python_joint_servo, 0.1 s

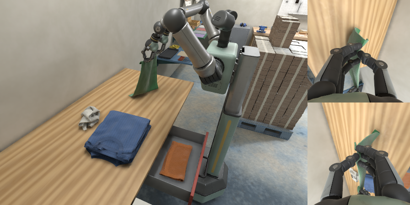R joints 145 23 -113 111 -71 24 -6, 529 -91 1202, 39 0 -92, -92 -3 -39, 1, tips 0 -7 144, 23 2 144, 0 12 148, -23 3 144. L joints 146 26 -115 113 -70 24 -4, 525 109 1200, 39 1 -92, 92 1 39, 0, tips 0 5 143, 23 -1 144, 0 -12 148, -23 -1 144. Torso joints 726. Base. Camera 10 1190 1635, 32 -77 -55, -92 -40 3
right.servo_j([2.532, 0.408, -1.973, 1.939, -1.234, 0.415, -0.101])
right.gripper.move(0.001)
right.move_thumb(0.000, -0.007, 0.144)
right.move_index(0.023, 0.002, 0.144)
right.move_middle(0.000, 0.012, 0.148)
right.move_ring(-0.023, 0.003, 0.144)
left.servo_j([2.552, 0.451, -1.999, 1.975, -1.227, 0.416, -0.074])
left.gripper.move(0.000)
left.move_thumb(0.000, 0.005, 0.143)
left.move_index(0.023, -0.001, 0.144)
left.move_middle(0.000, -0.012, 0.148)
left.move_ring(-0.023, -0.001, 0.144)
torso.move(0.726)
base.move(0.000, 0.000, 0.000)

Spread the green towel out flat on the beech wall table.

right.servo_j([2.598, 0.417, -1.937, 1.945, -1.273, 0.472, -0.101])
right.gripper.move(0.000)
right.move_thumb(0.000, 0.002, 0.139)
right.move_middle(0.000, 0.001, 0.144)
left.servo_j([2.627, 0.458, -1.976, 1.982, -1.253, 0.478, -0.074])
left.move_thumb(0.000, -0.003, 0.139)
left.move_middle(0.000, 0.000, 0.144)
